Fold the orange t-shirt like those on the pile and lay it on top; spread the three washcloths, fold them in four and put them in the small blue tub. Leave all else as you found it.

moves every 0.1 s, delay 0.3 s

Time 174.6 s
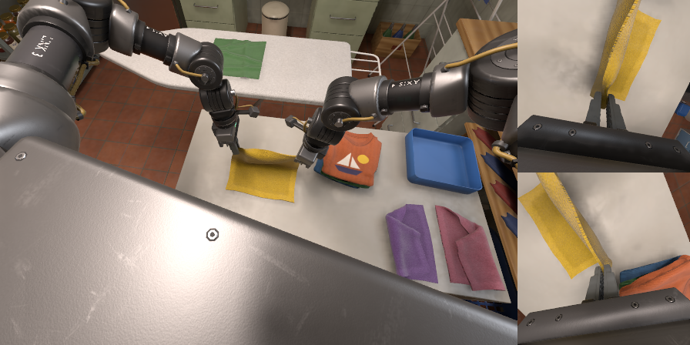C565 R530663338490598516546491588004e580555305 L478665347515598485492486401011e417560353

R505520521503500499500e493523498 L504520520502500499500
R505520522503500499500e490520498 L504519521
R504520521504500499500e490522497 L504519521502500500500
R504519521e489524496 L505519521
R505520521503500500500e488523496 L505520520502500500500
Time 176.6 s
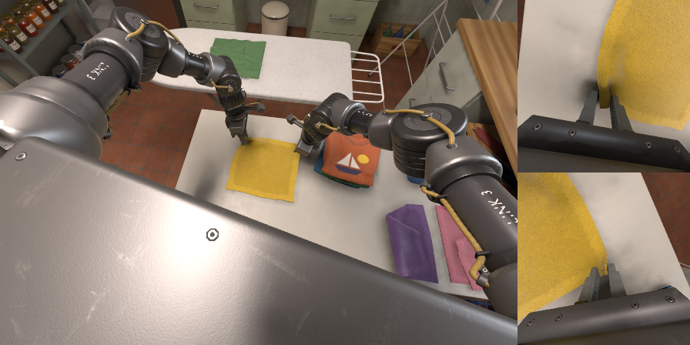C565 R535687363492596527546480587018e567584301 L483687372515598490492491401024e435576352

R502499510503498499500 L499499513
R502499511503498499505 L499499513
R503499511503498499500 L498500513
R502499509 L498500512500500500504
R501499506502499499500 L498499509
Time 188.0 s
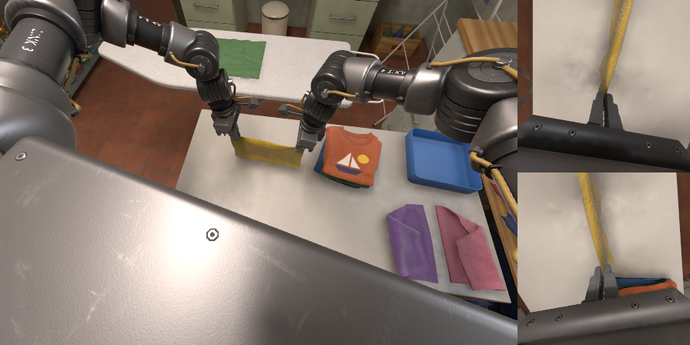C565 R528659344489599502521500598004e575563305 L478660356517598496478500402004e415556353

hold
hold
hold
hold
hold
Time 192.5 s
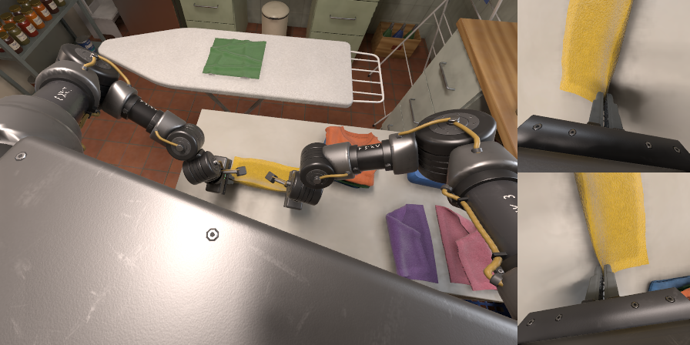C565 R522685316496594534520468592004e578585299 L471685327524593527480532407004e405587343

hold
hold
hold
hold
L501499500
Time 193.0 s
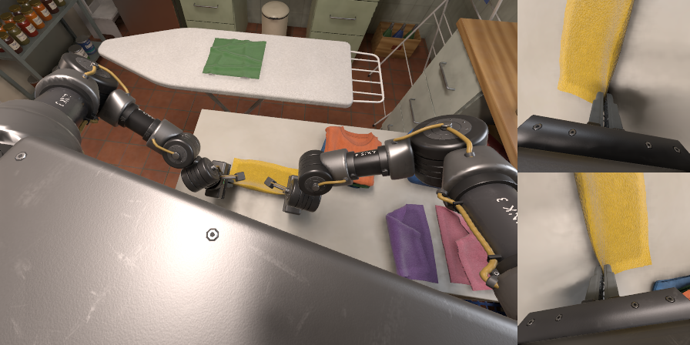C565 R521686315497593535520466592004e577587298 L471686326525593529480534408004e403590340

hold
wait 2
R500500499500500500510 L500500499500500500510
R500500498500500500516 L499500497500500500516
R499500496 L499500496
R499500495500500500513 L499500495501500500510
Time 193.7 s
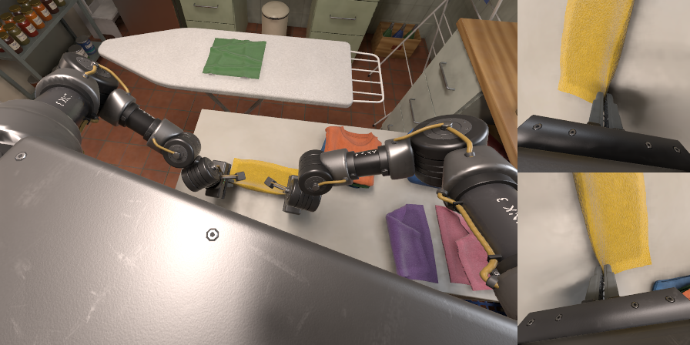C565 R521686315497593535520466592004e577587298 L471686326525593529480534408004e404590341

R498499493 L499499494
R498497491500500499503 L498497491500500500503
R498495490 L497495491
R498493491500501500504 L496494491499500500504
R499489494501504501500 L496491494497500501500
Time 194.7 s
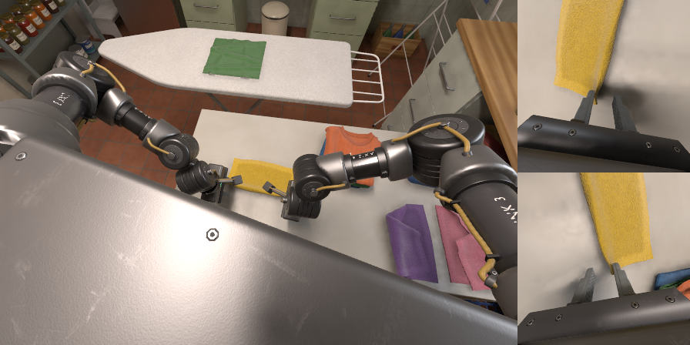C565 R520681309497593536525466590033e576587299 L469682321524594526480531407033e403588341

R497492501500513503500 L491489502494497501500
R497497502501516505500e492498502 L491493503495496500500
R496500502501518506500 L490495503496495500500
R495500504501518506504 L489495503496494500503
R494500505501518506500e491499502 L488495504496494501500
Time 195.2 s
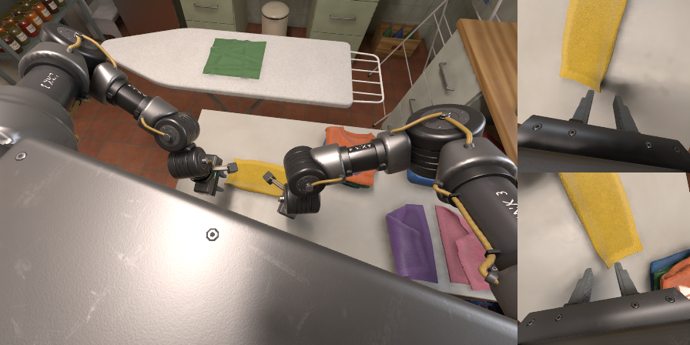C565 R519673309501593536543467584039e572584301 L465673321522596516483520404036e403577345

R495500506501518506503e488491505 L487495506497495501504
R494500507501518506500 L486496507497495500500
R493501508500518506500 L485497507496495500500
R491501509500518506500 L484497508496494500500
R491501510501517506505 L484497508496494500500
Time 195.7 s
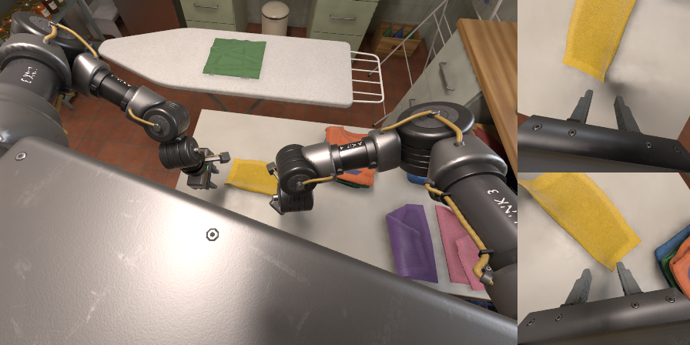C565 R516673312502593538571472565046e568582302 L459671323520597512492514401040e397572344

R491501512501518506500 L482498509496495500500
R490501513501518506500 L482498510497495500503
R489501513501518506500 L481498511497495501500
R489501514501517506504 L480498511496494501504
R489502515501517506500 L479499512496494500500e484489490
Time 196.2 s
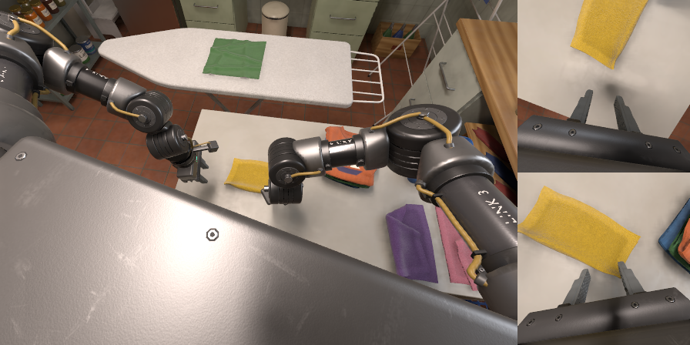C565 R512674317504593537590480538051e564584301 L451669327519598507502506400040e386568339

R488502517501518506503 L479500512497495500500
R487502517501518506500 L487500508498497500500
R486502518502518506500
R487504519502518506500
R487503518501516506500
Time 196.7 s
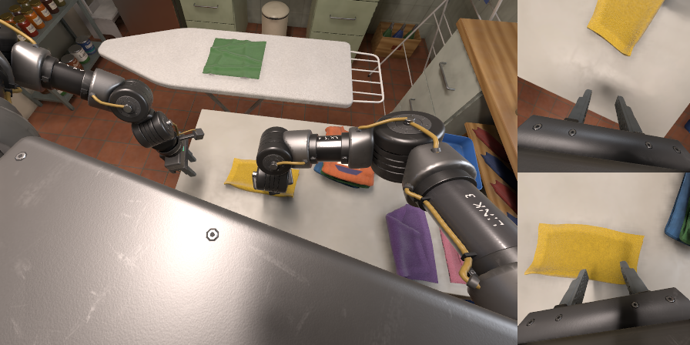C565 R507675324507593537599490507058e559587300 L440669333518598502512500401044e377563334

R492502512501510504500
R496500504501504502503
R500500500
L500499499
hold
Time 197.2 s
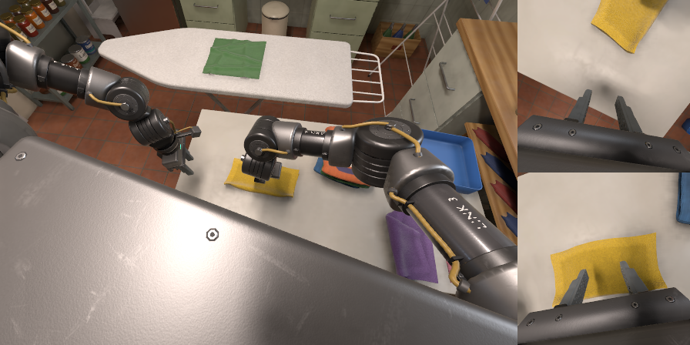C565 R500676333508593536598500479058e551590299 L439669334518598502513499401044e377563333

hold
hold
R500506501 L500500500
R500513501
R499517501
R499517501
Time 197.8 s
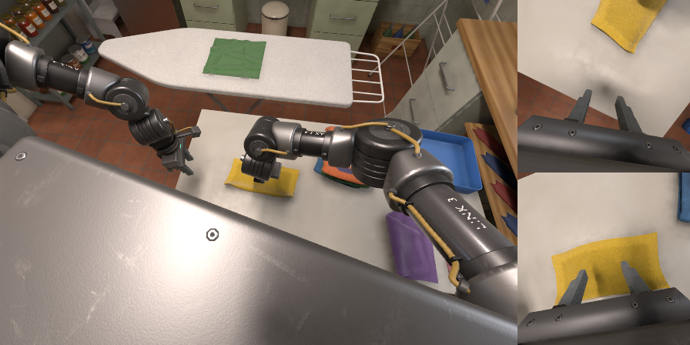C565 R500676333508593537598500478061e551590299 L439668334518598502513499401044e377563333

R499517501
R500515500
R500510500
hold
hold
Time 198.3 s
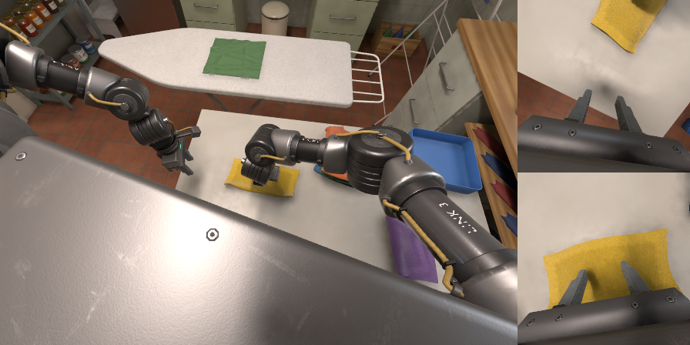C565 R500684334508593537598500478061e550594297 L439669334518598502513499401044e377563333

hold
R500502500
R500504500
R500505500
R500505500500500500497
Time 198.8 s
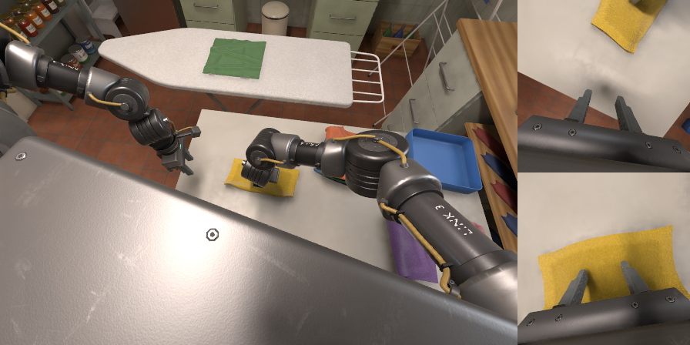C565 R500687334508593537598500478061e549595296 L439669334518598502513499401044e377563333

R500503499500500500509
hold
hold
hold
hold
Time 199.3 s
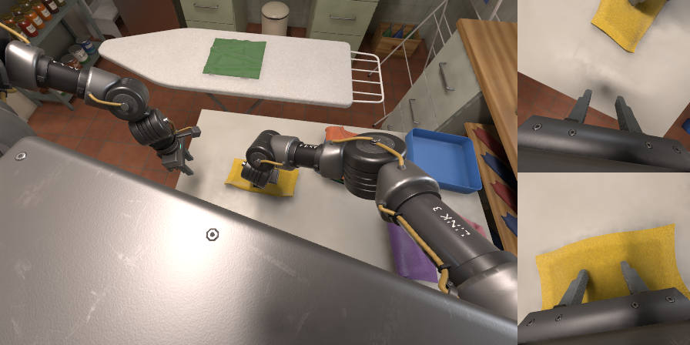C565 R500688334508593537598500478060e549596296 L439669334518598502513500401044e377563334

R500502500499500500492
hold
hold
R501502500
R501502500500500500492
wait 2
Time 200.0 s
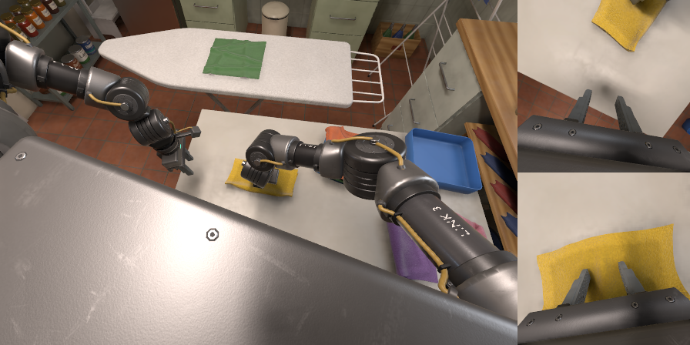C565 R500688334508593536598500478052e548596296 L439669334518598502513499401044e377563333

hold
R501502500500500500492
hold
hold
hold
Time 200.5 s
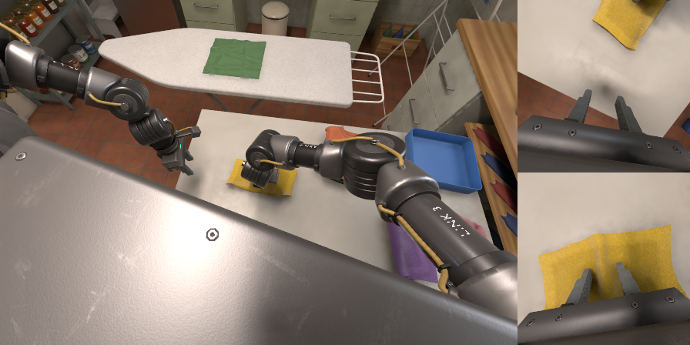C565 R500688334508593537598500478038e549596296 L439668334518598502513500401044e377563333

R501502500500500500492
hold
hold
hold
R501502500500500500492
hold
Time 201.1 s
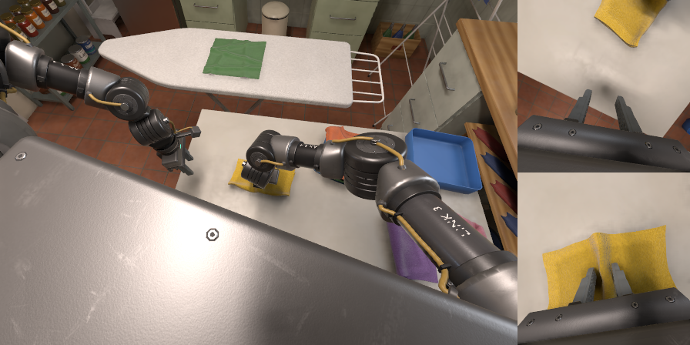C565 R500688334508593537598500478030e549596296 L439668334518598502513499401044e377563333

hold
hold
R500502500499500500490
R500502500499500500490
hold
hold
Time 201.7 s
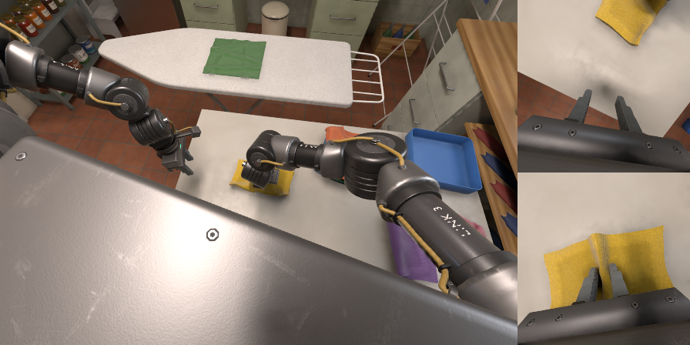C565 R500688334508593537598500478017e549596296 L439668334518598502513500401044e377563333

R501502500500500500493
R501502500500500500493
R501502500500500500493
R501502500500500500494
R501502500500500500494
R501502500500500500495
R501502500500500500495
R501502500500500500495
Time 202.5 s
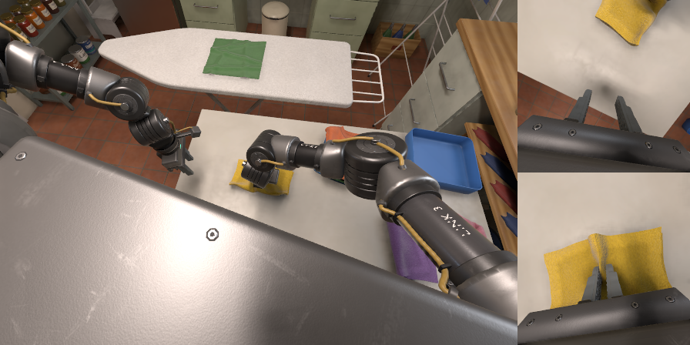C565 R500688334507593537598501479011e549596296 L439668334518598502513499401044e377563333

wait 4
R502492500
R503482500
R503476500
R502475500
R502475500
R502475499
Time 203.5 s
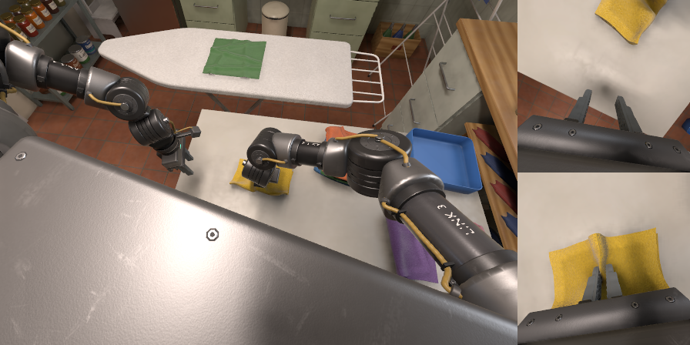C565 R500685334507593537598501479010e551594297 L439669334518598502513499401044e377563333

R502475499
R502476500
R502476500 L500500500
R502476499e499478508
R503475500e498471510
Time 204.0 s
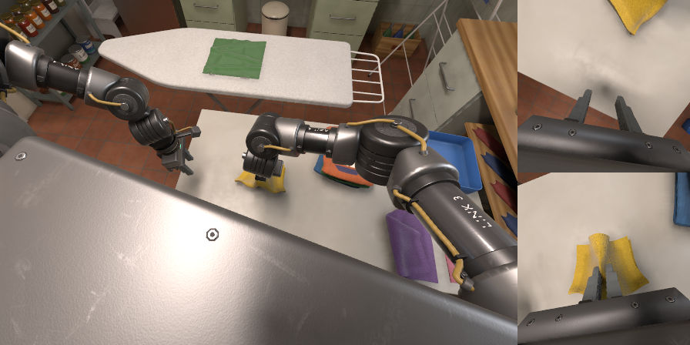C565 R501672334507593537598501479010e553588300 L439668334518598502513499401044e377563333

R503475500e497470509
R502475499e497470508
R502478499e497470507
R502486499
R501494500
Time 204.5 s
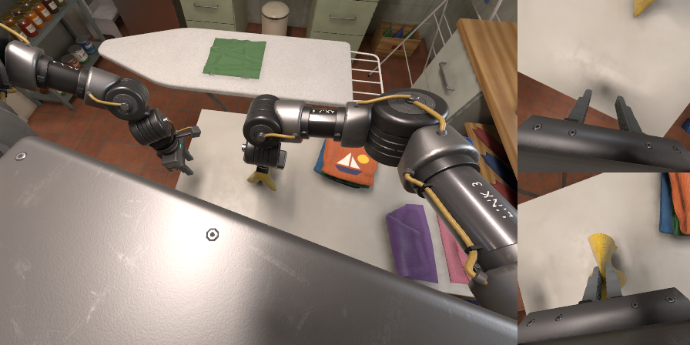C565 R502659334507593537598501479010e554576304 L439669334518598502513499401044e377563333

hold
hold
hold
hold
hold
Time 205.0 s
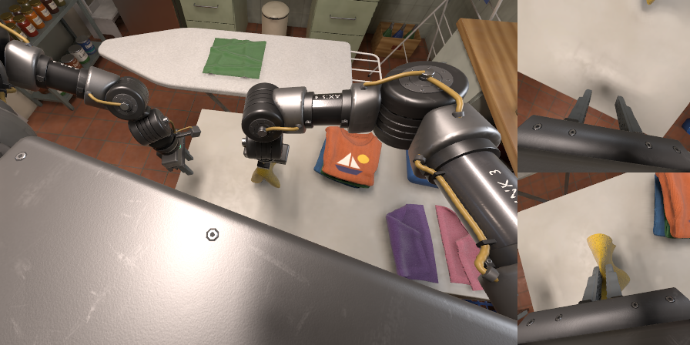C565 R503653334507593537598501479010e554568306 L439668334518598502513499401044e377563333

hold
hold
hold
hold
hold
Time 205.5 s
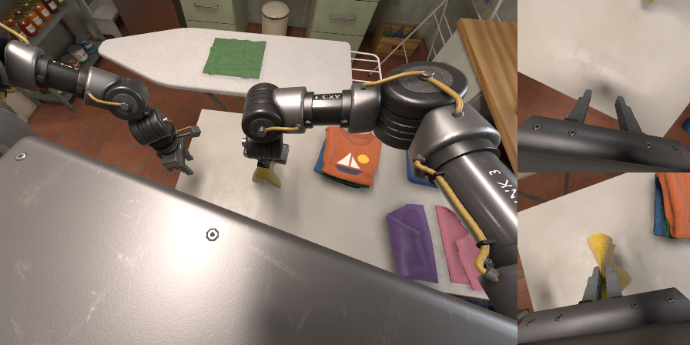C565 R503653334507593537598501479010e554568306 L439668334518598502513499401044e377563333

R511493498e508484503
R523486496e516468505
R530481495e520461504
R530482494e520462502
R531483496e524469500
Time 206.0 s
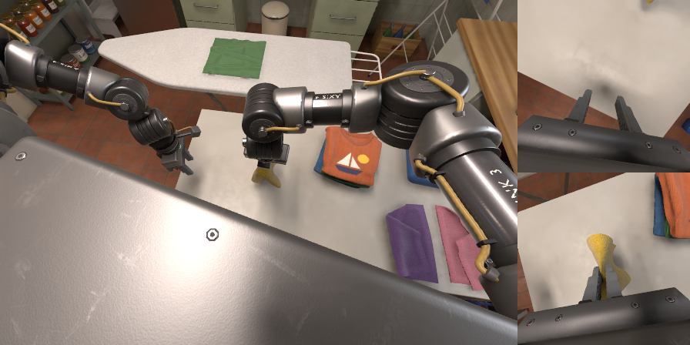C565 R504652333507593537598501479010e555566306 L439668334518598502513499401044e377563333

R532485496e530481498
R533485497e535492497
R533487498e534494496
R535489498e534493494
R535489498
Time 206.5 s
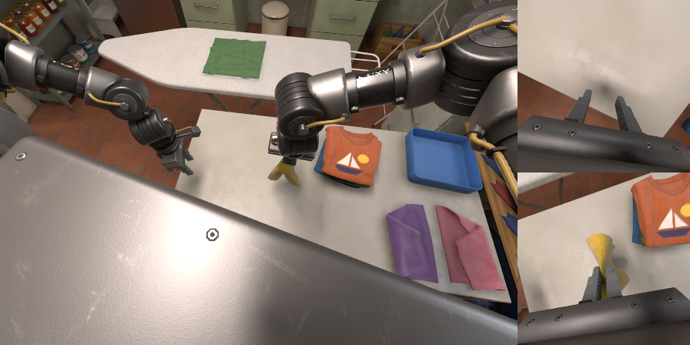C565 R520643331507593537598501479010e568550307 L439668334518598502513499401044e377563333

R535492497
R535494498
R537496498
R539497499
R541497499
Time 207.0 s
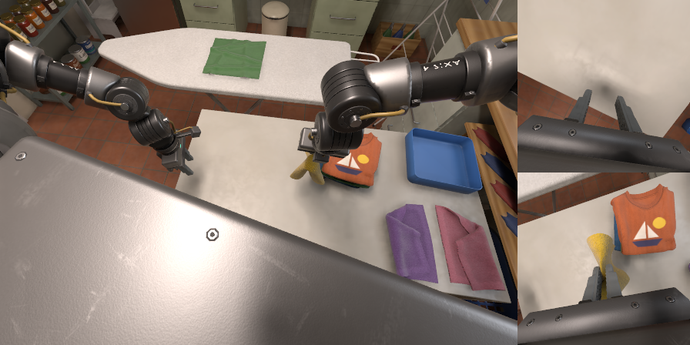C565 R537638330507593537598501479010e586546303 L439669334518598502513499401044e377563333

R542498500
R544498501
R545498502
R546498502e535497474
R546498503
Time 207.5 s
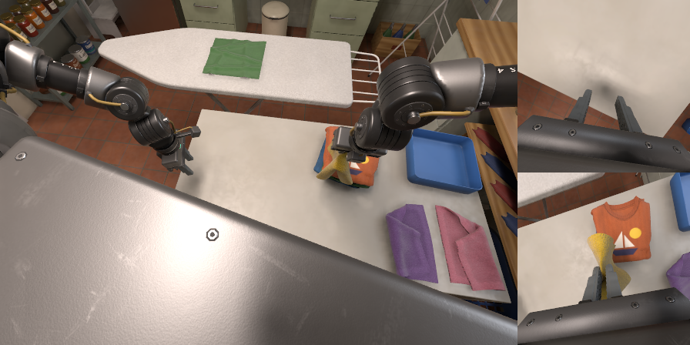C565 R557636329507593537598501479010e606545294 L439668334518598502513499401044e376563333

R546498503
R546498504
R547499504
R546499504
R545499505
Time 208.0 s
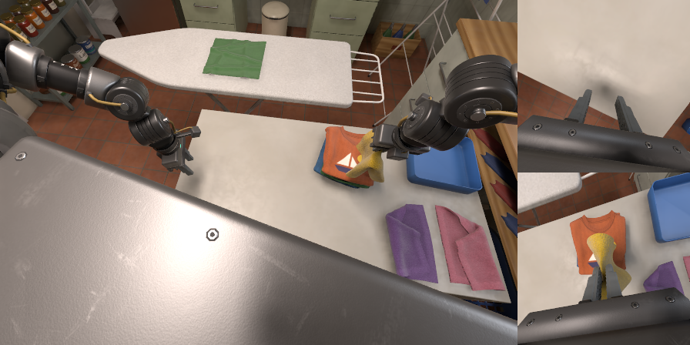C565 R581635330507593537598501479010e625545279 L439669334518598502513499401044e377563333

R544499505e515498479
R542499505
R541499506
R540500505
R539501505
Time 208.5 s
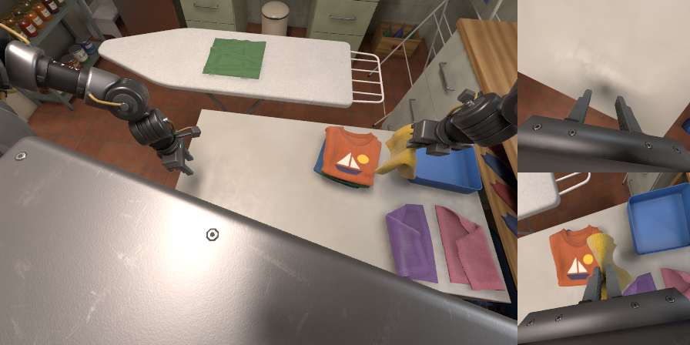C565 R605635332507593537598501479010e636545265 L439668334518598502513499401044e376563333

R538502506
R537503506
R537505506
R536506507
R536507507500501499500
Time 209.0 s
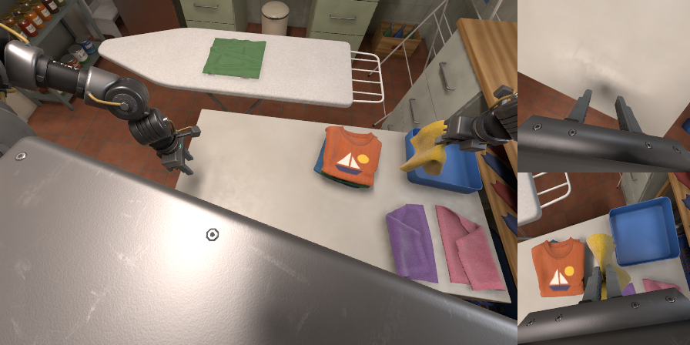C565 R625635335507593537598501479010e641546257 L439668334518598502513499401044e376563333

R536507507
R534508507
R534509508
R534510509
R534510509
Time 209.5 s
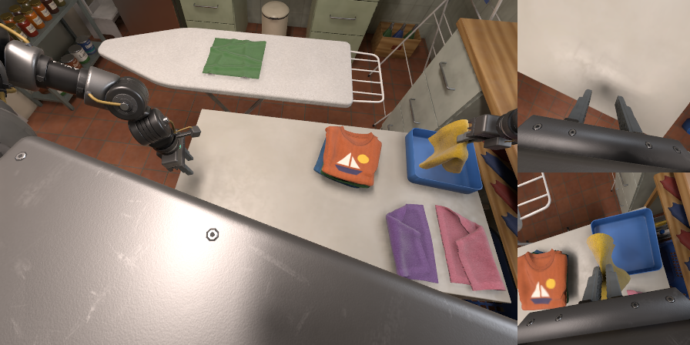C565 R644638338508593536598500478010e641549257 L439668334518598502513499401044e376563333

R532511508
R532511509
R531512509
R529511509
R519507506
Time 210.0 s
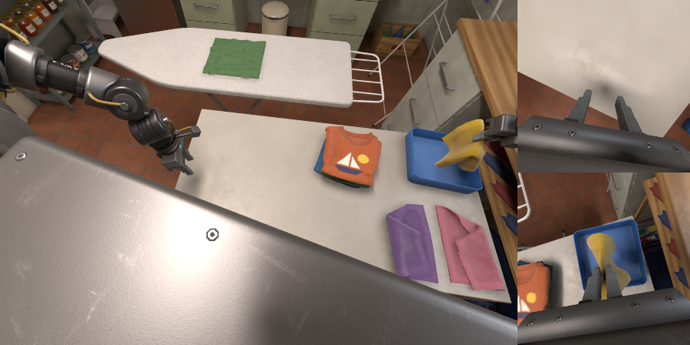C565 R662643343508593536598500478010e638554263 L439668334518598502513499401044e376563333

hold
hold
hold
hold
hold
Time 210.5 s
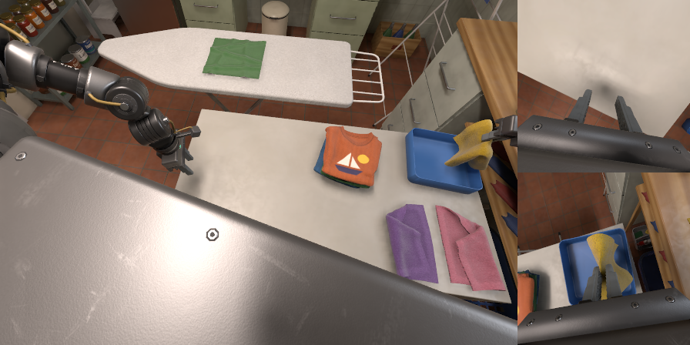C565 R673648346508593536598500478010e630563273 L439668334518598502513499401044e376563333

hold
hold
R500499500
hold
hold
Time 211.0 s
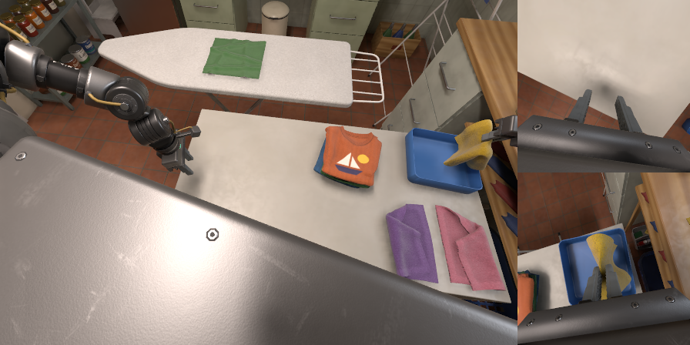C565 R673648346508593536598500478010e630563273 L439668334518598502513499401044e376563333

hold
hold
hold
hold
hold
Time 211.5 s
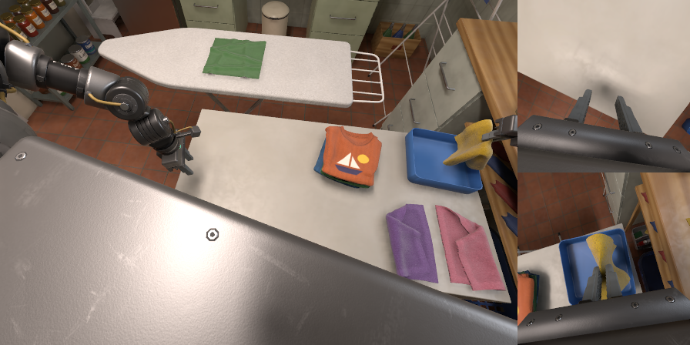C565 R673648346508593537598500478010e630563273 L439668334518598502513499401044e376563333

hold
hold
hold
hold
hold
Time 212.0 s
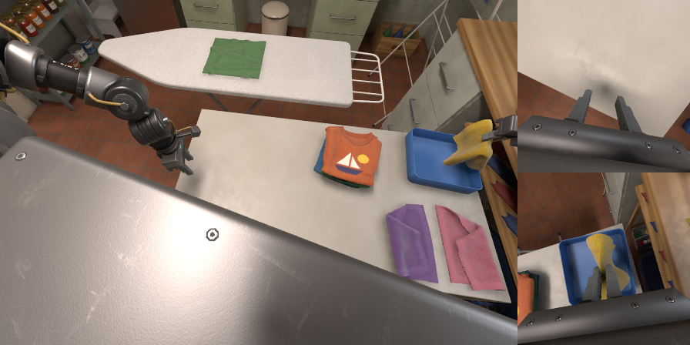C565 R673648346508593537598500478010e630563273 L439668334518598502513499401044e376563333

hold
hold
hold
hold
hold
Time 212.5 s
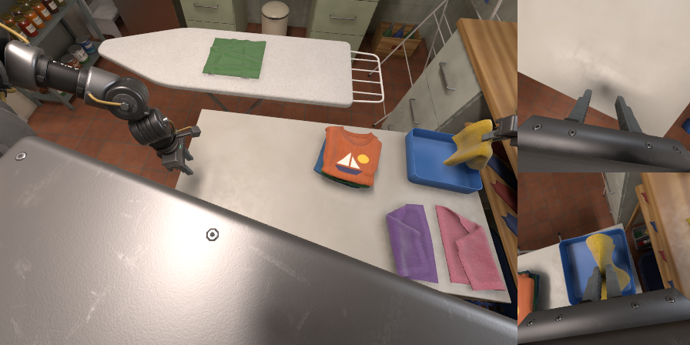C565 R673648346508593537598500478010e630563273 L439668334518598502513499401044e376563333

hold
hold
hold
hold
R502502499498500494500
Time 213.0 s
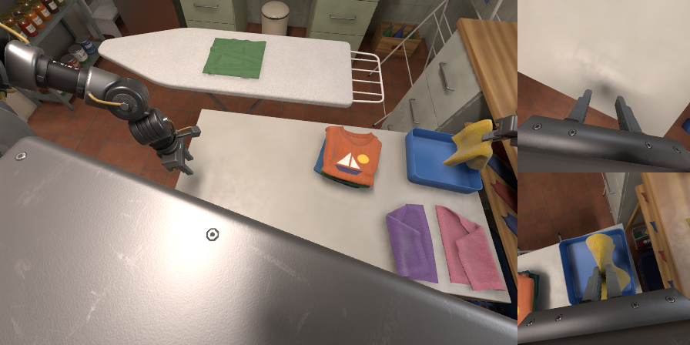C565 R673648346508593537598500478010e630563273 L439668334518598502513499401044e376563333

R504504499497500488500
R505505499496500485500
R505505499496500485500
R504505499496500485500
R504505499496500485500
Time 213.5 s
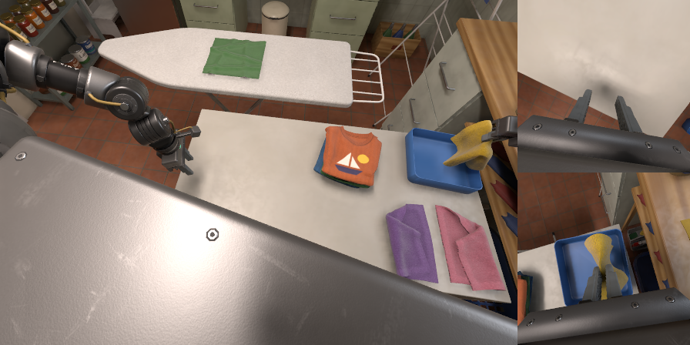C565 R674649346516593534597492478010e630562273 L439668334518598502513499401044e376563333

R505505499496500485500
R505505499496501485500
R505505499496501485500e491510506
R505505499496500485500e491513506
R505506498496500485500
